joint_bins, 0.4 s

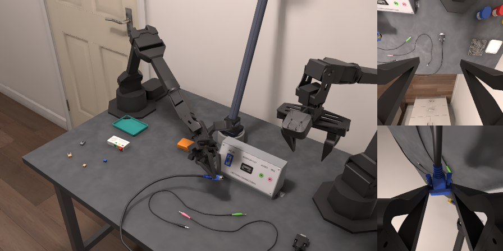R joints 70 30 90 -48 3 6, 283 122 96, 32 78 -53, -81 -7 -58, 33. L joints 26 -17 90 -5 108 25, 293 372 314, 1 9 -100, -1 100 9, 66. Camera 977 556 844, -65 -50 -57, -61 79 0

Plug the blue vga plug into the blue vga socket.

120 125 140 113 91 86 88 128 128 128 128 128 128 255
